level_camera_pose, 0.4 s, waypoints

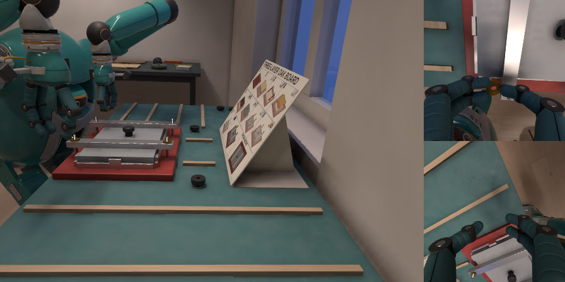R -295 195 531, 0 100 -1, -92 0 39, 36, tips 0 -27 145, 12 26 147, -12 26 147. L -331 264 917, 1 100 0, 4 0 -100, 14, tips 0 17 130, 12 -13 130, -12 -15 130. Base. Camera 1178, 1 36 93, 100 -4 0
R426549383500600499408500539036t500500500i500500500m500500500 L417566479501600500504500400014t500500500i500500500m500500500 B500500500

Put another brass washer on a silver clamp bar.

Rt500501500m500499500 L407566472500600499504499400000t500497498i500501500m500503499
